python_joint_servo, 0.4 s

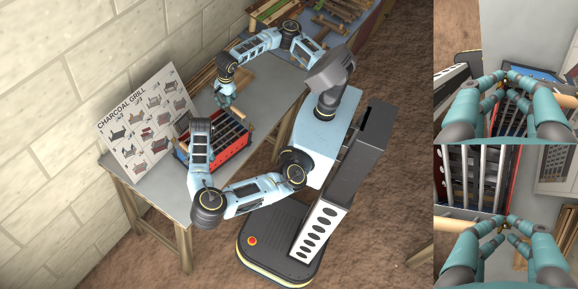R joints 92 36 -89 104 -88 92 -103, 450 -102 945, 0 0 -100, 99 -15 0, 3, tips 19 -10 131, 19 9 131, -19 10 131, -19 -9 131. L joints 114 60 -112 125 -81 82 56, 389 205 944, 0 0 -100, 99 -12 0, 2, tips 19 9 131, 19 -9 131, -19 -9 131, -19 9 131. Torso joints 658. Base. Camera 27 850 2157, 24 -51 -83, -89 -46 3
right.servo_j([1.604, 0.625, -1.547, 1.817, -1.536, 1.608, -1.801])
right.gripper.move(0.003)
right.move_thumb(0.019, -0.010, 0.131)
right.move_index(0.019, 0.009, 0.131)
right.move_middle(-0.019, 0.010, 0.131)
right.move_ring(-0.019, -0.009, 0.131)
left.servo_j([1.987, 1.040, -1.955, 2.181, -1.415, 1.438, 0.971])
left.gripper.move(0.002)
left.move_thumb(0.019, 0.009, 0.131)
left.move_index(0.019, -0.009, 0.131)
left.move_middle(-0.019, -0.009, 0.131)
left.move_ring(-0.019, 0.009, 0.131)
torso.move(0.658)
base.move(0.000, 0.000, 0.000)

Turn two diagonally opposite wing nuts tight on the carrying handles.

right.servo_j([1.603, 0.627, -1.556, 1.816, -1.534, 1.598, -0.652])
right.move_thumb(0.019, -0.009, 0.131)
left.servo_j([1.967, 1.044, -1.939, 2.185, -1.425, 1.442, -0.175])
left.gripper.move(0.003)
left.move_thumb(0.019, 0.010, 0.131)
left.move_middle(-0.019, -0.010, 0.132)
